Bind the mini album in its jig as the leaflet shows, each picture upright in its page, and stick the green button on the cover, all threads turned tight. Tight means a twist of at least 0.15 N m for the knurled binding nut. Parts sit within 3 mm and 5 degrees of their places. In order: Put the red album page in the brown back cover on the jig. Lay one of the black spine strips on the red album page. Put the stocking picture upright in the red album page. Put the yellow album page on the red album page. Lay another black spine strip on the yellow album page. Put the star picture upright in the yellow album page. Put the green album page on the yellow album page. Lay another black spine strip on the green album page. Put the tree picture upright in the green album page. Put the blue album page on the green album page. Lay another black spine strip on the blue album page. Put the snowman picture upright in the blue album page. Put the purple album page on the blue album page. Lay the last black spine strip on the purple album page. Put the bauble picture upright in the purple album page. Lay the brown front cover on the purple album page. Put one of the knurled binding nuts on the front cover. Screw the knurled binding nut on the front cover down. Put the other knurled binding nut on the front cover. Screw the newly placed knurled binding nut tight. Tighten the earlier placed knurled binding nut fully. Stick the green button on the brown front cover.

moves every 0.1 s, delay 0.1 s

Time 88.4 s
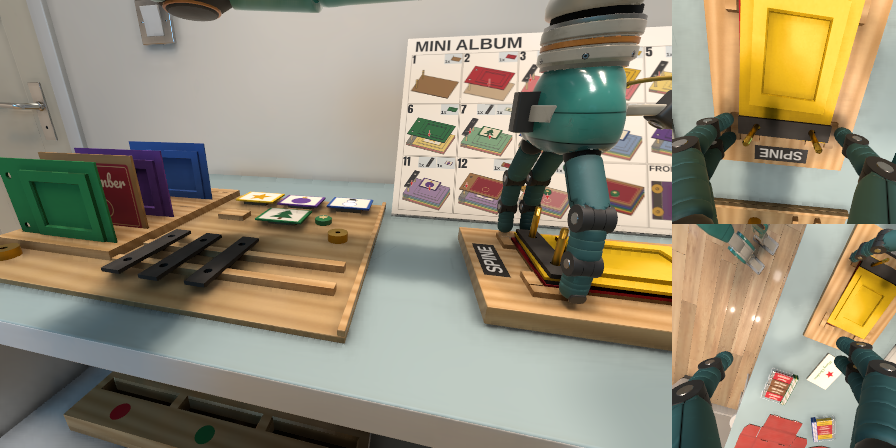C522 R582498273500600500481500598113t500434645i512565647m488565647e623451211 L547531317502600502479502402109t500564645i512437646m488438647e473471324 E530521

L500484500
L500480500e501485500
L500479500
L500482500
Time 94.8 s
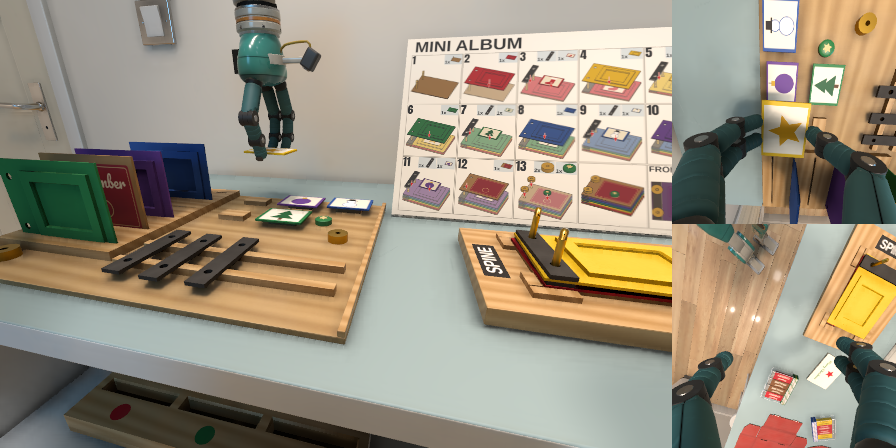C522 R582498272500600500481500598113t500434645i512565647m488565647e623451210 L479515368500600501474500403046t500532645i512469646m488469647e420460325 E530521

L543499472
L542501471
L543501471
L543502472
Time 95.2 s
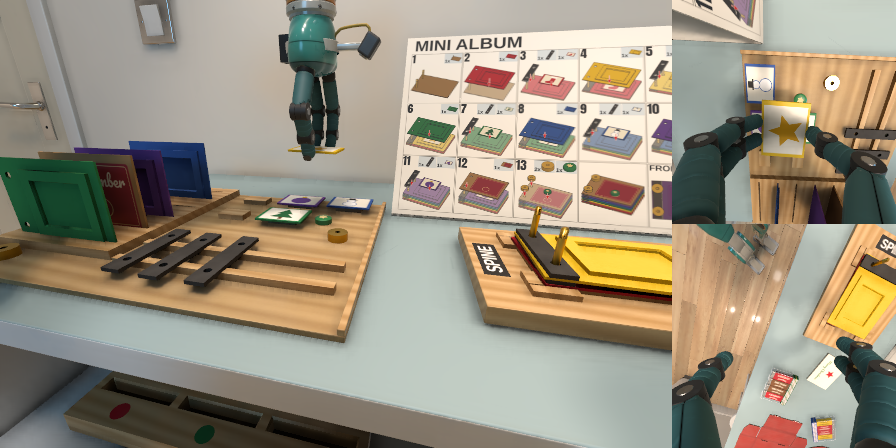C522 R582498273500600500481500598113t500434645i512565647m488565647e623451211 L497514356500600500475500403046t500532645i512469646m488469647e431461328 E530521

L543501472
L542501471
L542502471e535500501
L542502472e537499499
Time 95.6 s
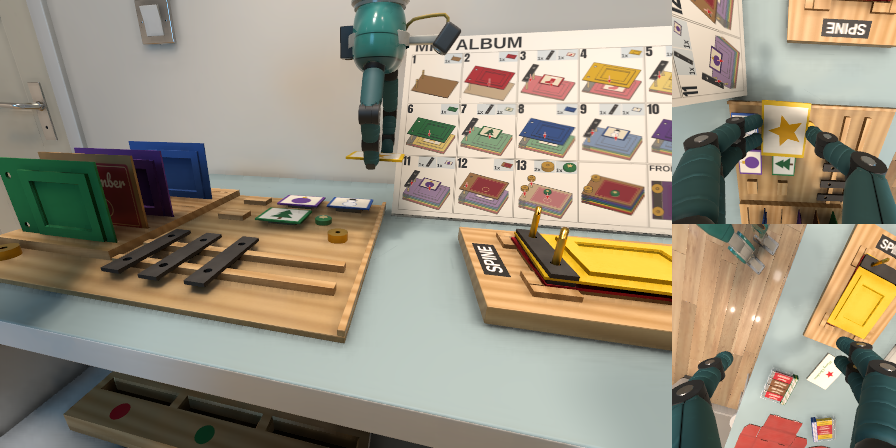C522 R582498273500600500481500598113t500434645i512565647m488565647e623451211 L516515343500600500474500403046t500532645i512469646m488469647e446462329 E530521

L543501472e539500497
L543501471499500499500e540501495
L542501471
L542501472
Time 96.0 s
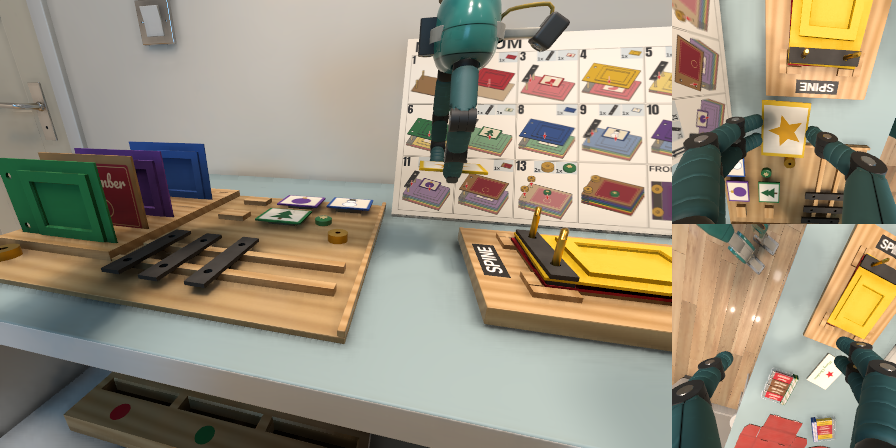C522 R582498273500600500481500598113t500434645i512565647m488565647e623451211 L535515331500600500474500403046t500532645i512469646m488469647e464463327 E530521

L542502472500500500500
L542502472
L538503474
L532503478
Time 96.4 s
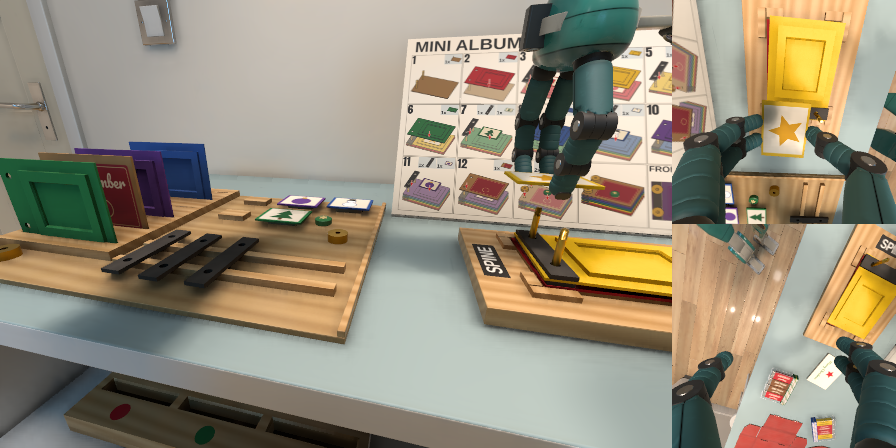C522 R582498272500600500481500598113t500434645i512565647m488565647e623451211 L554516319500600500474500403046t500532645i512469646m488469647e482464320 E530521

L523504484
L514504490
L507504495
hold
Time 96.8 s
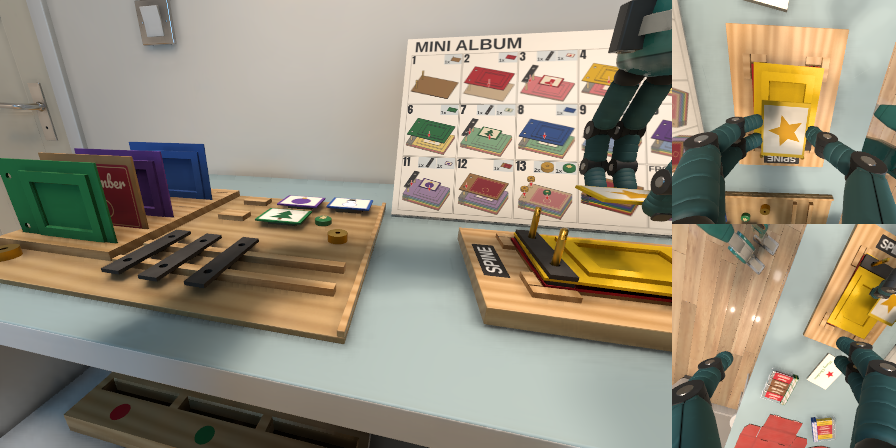C522 R582498273500600500481500598113t500434645i512565647m488565647e623451211 L563518313500600500474500403046t500532645i512469646m488469647e489465316 E530521

hold
hold
hold
hold
L502505499
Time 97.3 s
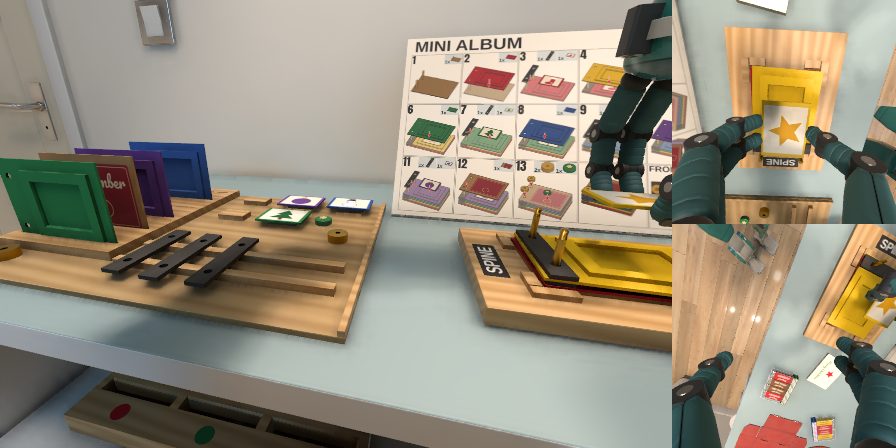C522 R582498272500600500481500598113t500434645i512565647m488565647e623451210 L563518313500600500474500403046t500532645i512469646m488469647e489465316 E530521

L504511499500501499500
L505519499501501498500e500507500
L504523500501500498500
L502520500500500498500
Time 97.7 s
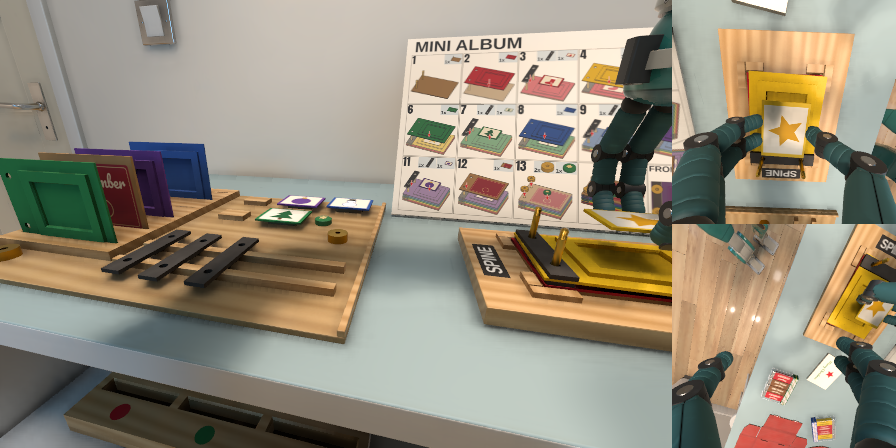C522 R582498272500600500481500598113t500434645i512565647m488565647e623451210 L565526312502600501474501404046t500532645i512469646m488469647e489468316 E530521

L501513500
L500506500
hold
hold
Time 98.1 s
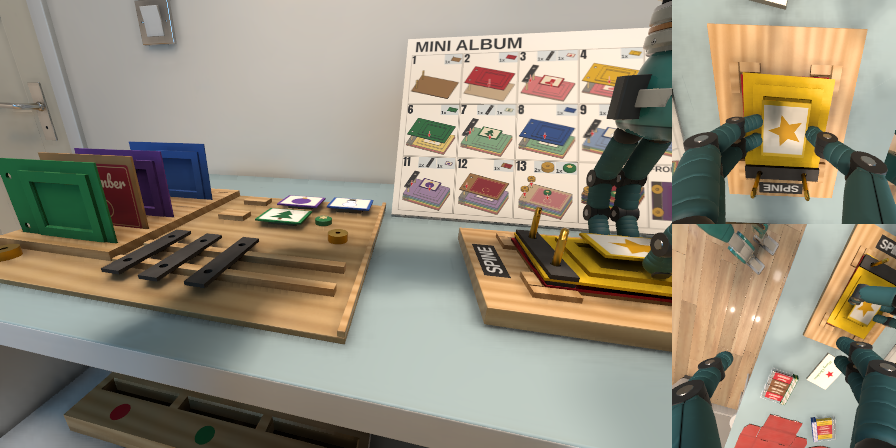C522 R582498272500600500481500598113t500434645i512565647m488565647e623451210 L565529312503600501473502404046t500532645i512469646m488469647e489470316 E530521

Lt500494499i500506499m500505499
Lt500498500i500502500m500502500
Lt500501500i500499500m500499500
Lt500502500i500498500m500498500
Lt500503500i500497500m500496500
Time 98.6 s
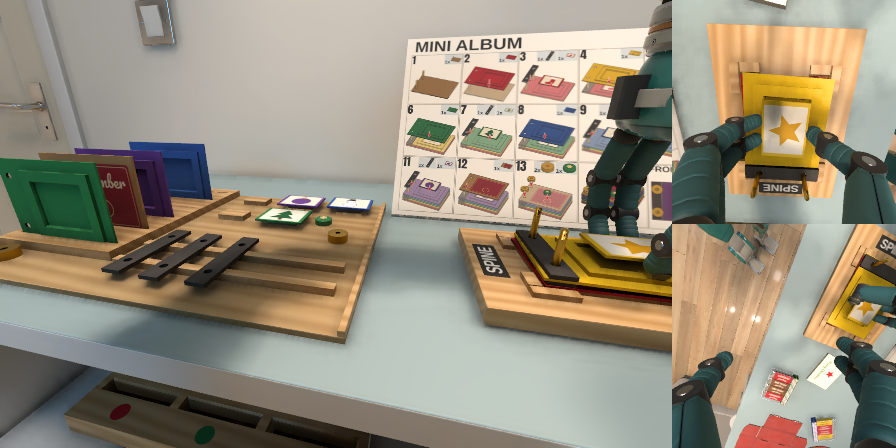C522 R582498272500600500481500598113t500434645i512565647m488565647e623452211 L565529312503600501473501404048t500533645i512468647m488468647e489470316 E530521

Lt500504500i500496500m500496500
Lm500496500
Lt500504500m500496500
L500500500t500501500
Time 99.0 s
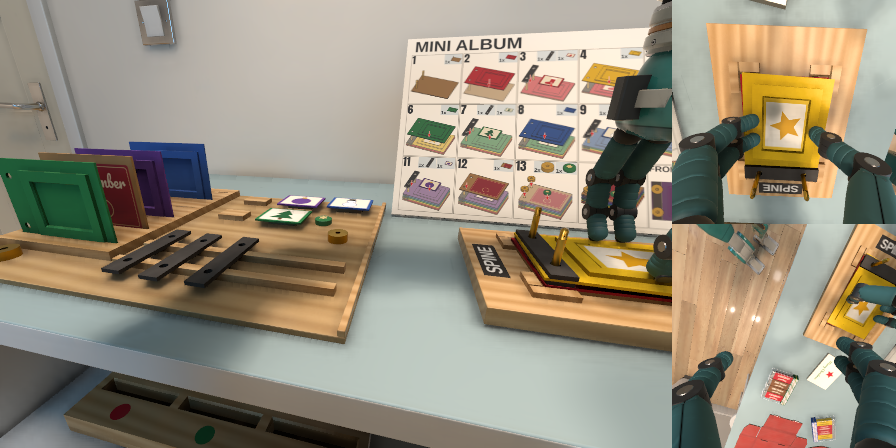C522 R582498272500600500481500598113t500434645i512565647m488565647e623452211 L565529312503600501473501404055t500537645i512465647m488466646e489470316 E530521

L500497500
L500492501m500497501
L500485500m500499500
L500481500m500501500
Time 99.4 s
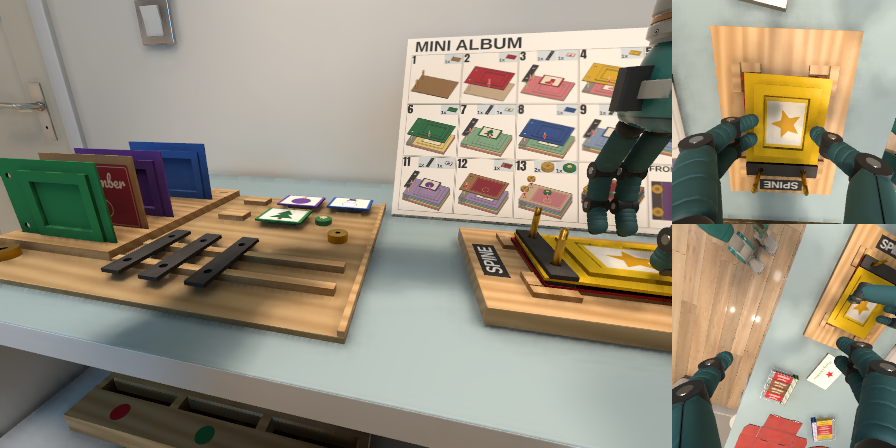C522 R582498273500600500481500598113t500434645i512565647m488565647e623451210 L565526312503600500474501404057t500537645i512464647m488462647e489468316 E530521

L500483500i500499500
L500489500
L500495500
hold
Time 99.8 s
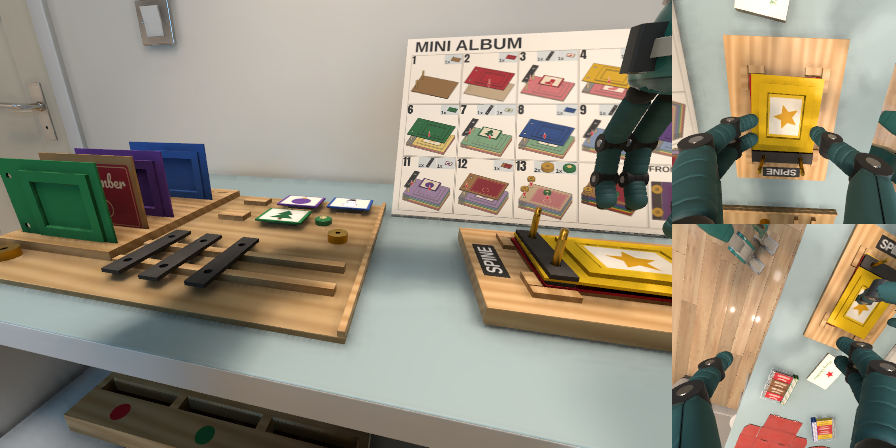C522 R582498273500600500481500598113t500434645i512565647m488565647e623451211 L565520312504600501474501404057t500537645i512464647m488463647e489466316 E530521

hold
L500495500t500496500i500504500m500504500
L497489500t500488500i500512500m500512500
L489482501i500512500m500512500
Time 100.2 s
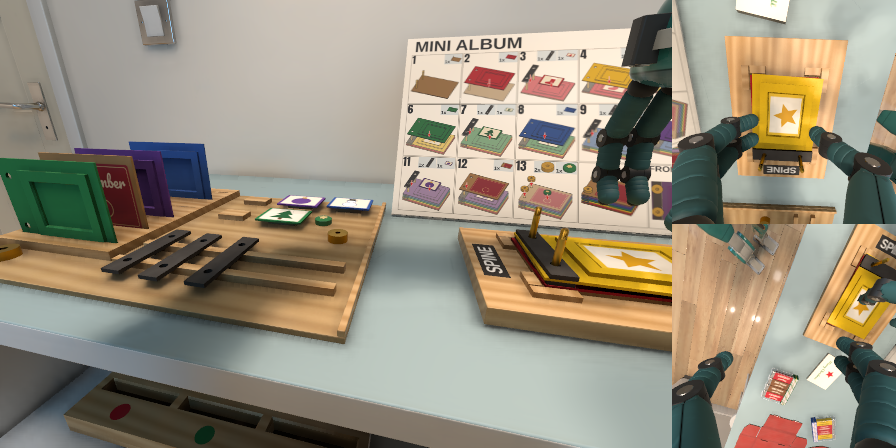C522 R582498272500600500481500598113t500434645i512565647m488565647e623451210 L564518312503600500474501404049t500533645i512468647m488467647e488465316 E530521

L480478503t500488500i500512500m500512500
L467479505500500501500t500495500i500504500m500505500e470487515
L455484506t500496499i500503499m500503499e460489518
L449491507t500498500i500503500m500503500e453495518
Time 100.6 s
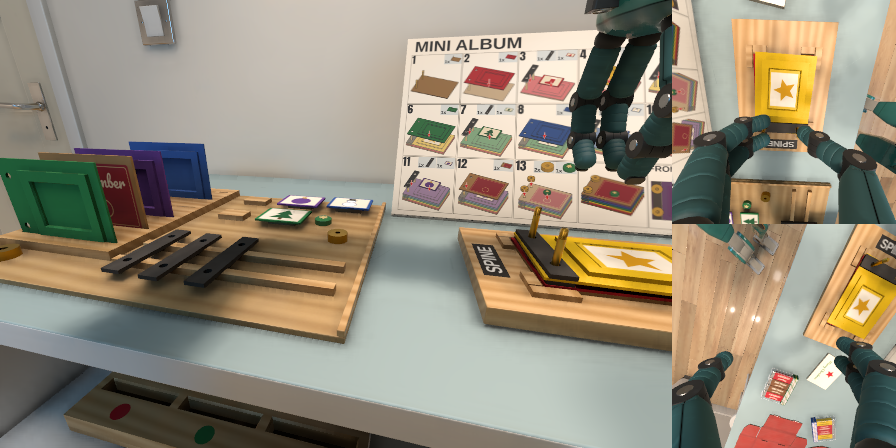C522 R582498272500600500481500598113t500434645i512565647m488565647e623451210 L551509314503600501474502404029t500523645i512477647m488477647e476460323 E530521

L448495508t500496500i500505500m500505500e451498515
L448498508
L448498507500500501500t500499500i500501500m500501500
L447498507t500496499i500503499m500503499
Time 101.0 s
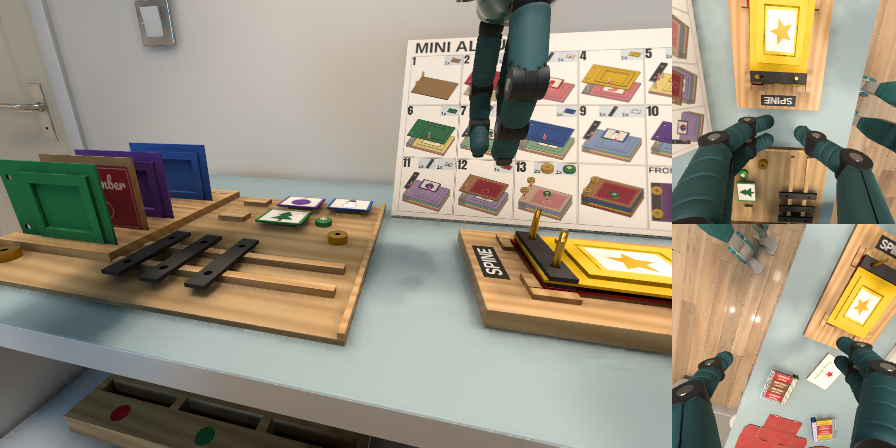C522 R582499272500600500481500598113t500434645i512565647m488565647e623452210 L528508317503600501474502404021t500519645i512482647m488481647e454460328 E530521

L448497507t500499500i500501500m500501500
L448498507t500497499i500503499m500503499
L448498507t500494498i500505498m500505498
L448498508t500500501i500501500m500501500e448492489
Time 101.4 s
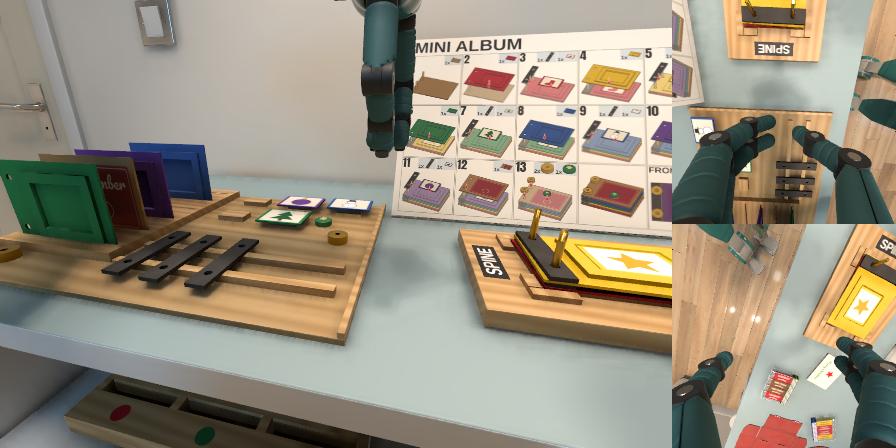C522 R582499272500600500481500598113t500434645i512565647m488565647e623452210 L505507320503600501474501404014t500516644i512485645m488484645e430459327 E530521

L448498508500500502500t500498500i500501500m500501500e447488484
L447498507t500504502i500497502m500498502
L448497507i500498501m500498501
L448500507
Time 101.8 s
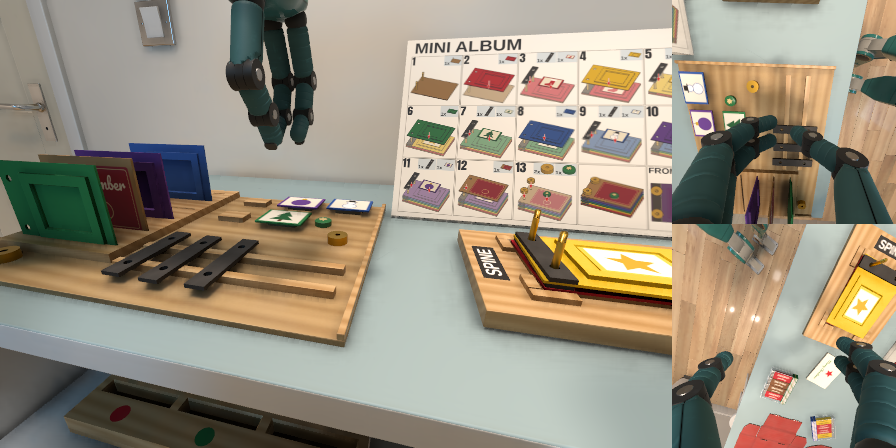C522 R582499272500600500481500598113t500434645i512565647m488565647e623451210 L484506322502600501474501404016t500516645i512484646m488484646e412455321 E530521

L448498508t500501500
L448497508500500501500
L447497507
L448498507500500501500
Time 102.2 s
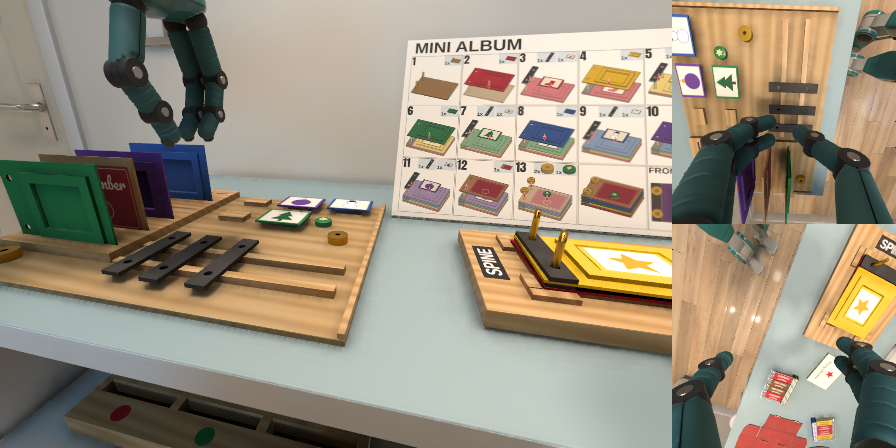C522 R582499272500600500481500598113t500434645i512565647m488565647e623452210 L461505325501600500474500403018t500518645i512483647m488483647e392449306 E530521

L449498507
L455498506500500501500
L464498505
L475499504500500501500e493496483
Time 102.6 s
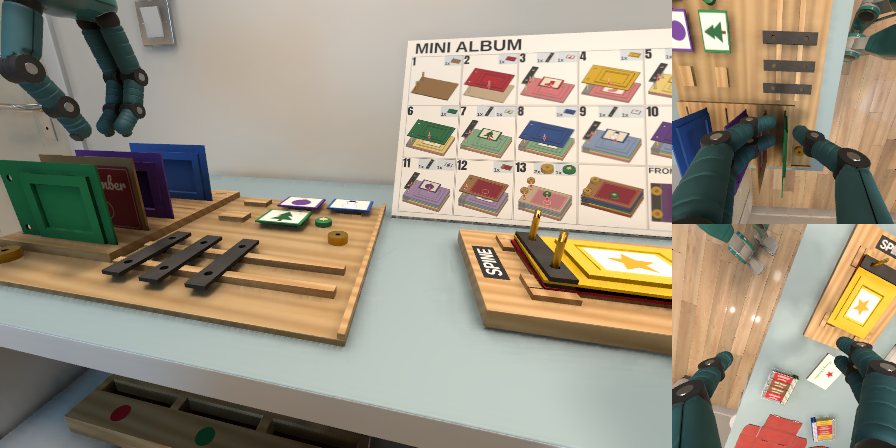C522 R582499272500600500481500598113t500434645i512565647m488565647e623452210 L439504328501600500474500403018t500518645i512483647m488483647e379439284 E530521

L485500502
L493500501
hold
hold
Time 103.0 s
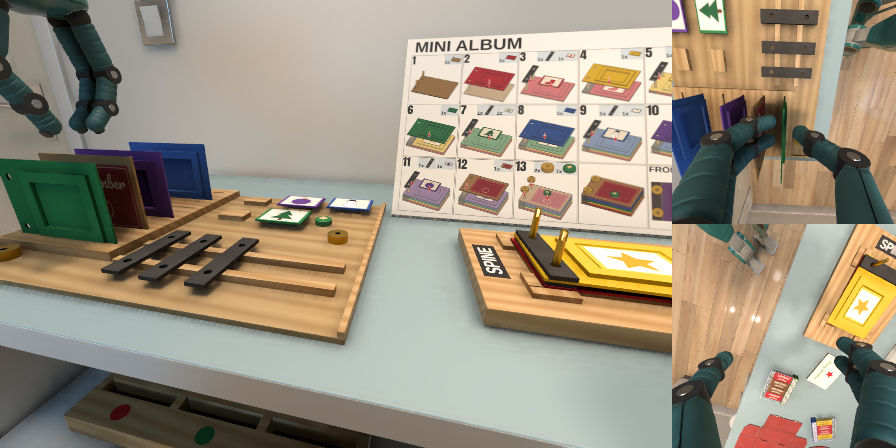C522 R582498272500600500481500598113t500434645i512565647m488565647e623451210 L435504329500600500474500403018t500518645i512483647m488483647e378438282 E530521

hold
hold
L498505501
L496511501500499500500
L494519502
